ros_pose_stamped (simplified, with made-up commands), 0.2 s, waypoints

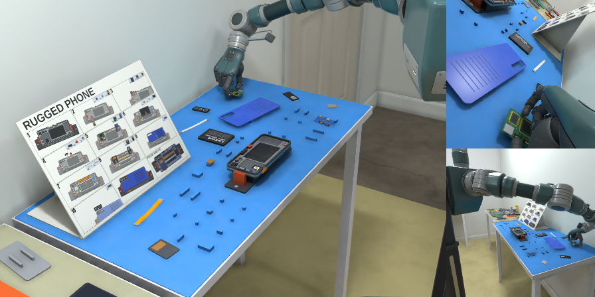R 513 -482 11, 0 0 -100, 43 90 1, 21, tips 17 21 107, 17 71 108, 6 44 65, -9 40 58, -21 40 53. Base. Camera 423 1212 799, 7 -86 -50, -100 -6 -3
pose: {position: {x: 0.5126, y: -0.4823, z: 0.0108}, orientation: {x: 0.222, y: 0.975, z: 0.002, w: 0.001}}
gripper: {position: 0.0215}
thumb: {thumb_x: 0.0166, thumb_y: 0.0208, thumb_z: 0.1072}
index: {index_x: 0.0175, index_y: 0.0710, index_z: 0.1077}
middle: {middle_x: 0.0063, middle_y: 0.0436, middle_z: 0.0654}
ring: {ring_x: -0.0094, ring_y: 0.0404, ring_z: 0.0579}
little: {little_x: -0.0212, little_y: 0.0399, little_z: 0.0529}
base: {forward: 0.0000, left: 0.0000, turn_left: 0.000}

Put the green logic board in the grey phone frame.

pose: {position: {x: 0.5077, y: -0.4631, z: 0.0534}, orientation: {x: 0.222, y: 0.975, z: 0.003, w: 0.002}}
gripper: {position: 0.0069}
thumb: {thumb_x: 0.0173, thumb_y: 0.0309, thumb_z: 0.1044}
index: {index_x: 0.0183, index_y: 0.0623, index_z: 0.1042}
middle: {middle_x: 0.0063, middle_y: 0.0435, middle_z: 0.0645}
ring: {ring_x: -0.0094, ring_y: 0.0408, ring_z: 0.0569}
little: {little_x: -0.0211, little_y: 0.0407, little_z: 0.0520}
